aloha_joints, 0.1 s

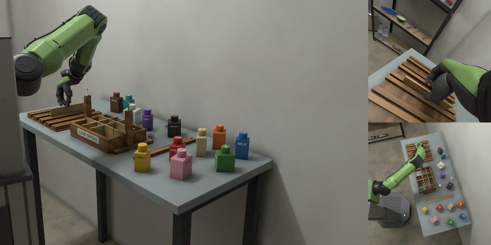R joints -44 129 90 15 119, 556 -403 71, 1 4 -100, 96 28 2, 21, tips 15 29 124, 24 65 125, 6 65 125, -10 40 66. Torso joints 628. Base. Camera -1137 16 557, 81 -50 -32, -51 -86 4
[-0.763, 2.260, 1.573, 0.260, 2.068, 0.22, 0.015, 0.029, 0.124, 0.024, 0.065, 0.125, 0.006, 0.065, 0.125, -0.010, 0.040, 0.066, 0.628, 0.000, 0.000, 0.000]

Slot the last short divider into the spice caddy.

[-0.799, 2.280, 1.590, 0.198, 2.083, 0.22, 0.015, 0.029, 0.124, 0.024, 0.065, 0.125, 0.006, 0.065, 0.125, -0.010, 0.040, 0.065, 0.628, 0.000, 0.000, 0.000]
